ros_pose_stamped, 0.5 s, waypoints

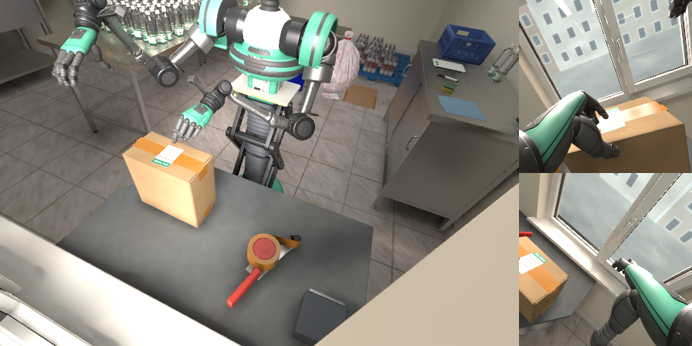R 516 -338 419, 12 12 -99, 96 24 14, 96, tips 15 -37 107, 21 130 107, 4 131 108, -13 131 104, -30 124 84. L 484 -85 277, 51 -29 -81, -86 -15 -49, 39, tips 12 -1 125, 15 -68 126, 6 -43 74, -10 -40 66, -22 -39 60. Base. Camera 970 382 792, -66 -24 -72, -42 91 8
right_pose: {position: {x: 0.5165, y: -0.3381, z: 0.4186}, orientation: {x: 0.613, y: 0.786, z: 0.083, w: 0.011}}
right_gripper: {position: 0.0960}
right_thumb: {thumb_x: 0.0149, thumb_y: -0.0367, thumb_z: 0.1066}
right_index: {index_x: 0.0215, index_y: 0.1295, index_z: 0.1073}
right_middle: {middle_x: 0.0037, middle_y: 0.1306, middle_z: 0.1083}
right_ring: {ring_x: -0.0128, ring_y: 0.1310, ring_z: 0.1040}
right_little: {little_x: -0.0305, little_y: 0.1242, little_z: 0.0844}
left_pose: {position: {x: 0.4844, y: -0.0849, z: 0.2771}, orientation: {x: -0.698, y: 0.646, z: -0.299, w: 0.071}}
left_gripper: {position: 0.0393}
left_thumb: {thumb_x: 0.0116, thumb_y: -0.0013, thumb_z: 0.1249}
left_index: {index_x: 0.0151, index_y: -0.0678, index_z: 0.1255}
left_middle: {middle_x: 0.0064, middle_y: -0.0434, middle_z: 0.0741}
left_ring: {ring_x: -0.0098, ring_y: -0.0402, ring_z: 0.0657}
left_little: {little_x: -0.0216, little_y: -0.0393, little_z: 0.0596}
base: {forward: 0.0000, left: 0.0000, turn_left: 0.000}

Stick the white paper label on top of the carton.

right_pose: {position: {x: 0.5174, y: -0.3379, z: 0.4183}, orientation: {x: 0.613, y: 0.786, z: 0.082, w: 0.011}}
right_thumb: {thumb_x: 0.0148, thumb_y: -0.0368, thumb_z: 0.1064}
right_index: {index_x: 0.0212, index_y: 0.1287, index_z: 0.1079}
right_middle: {middle_x: 0.0038, middle_y: 0.1309, middle_z: 0.1078}
right_ring: {ring_x: -0.0128, ring_y: 0.1311, ring_z: 0.1040}
right_little: {little_x: -0.0303, little_y: 0.1246, little_z: 0.0837}
left_pose: {position: {x: 0.5208, y: -0.0855, z: 0.2953}, orientation: {x: -0.718, y: 0.680, z: -0.138, w: 0.043}}
left_gripper: {position: 0.0144}
left_thumb: {thumb_x: 0.0152, thumb_y: -0.0258, thumb_z: 0.1246}
left_index: {index_x: 0.0148, index_y: -0.0677, index_z: 0.1254}
left_middle: {middle_x: 0.0063, middle_y: -0.0429, middle_z: 0.0737}
left_ring: {ring_x: -0.0104, ring_y: -0.0400, ring_z: 0.0655}
left_little: {little_x: -0.0211, little_y: -0.0390, little_z: 0.0597}
base: {forward: 0.0000, left: 0.0001, turn_left: 0.000}
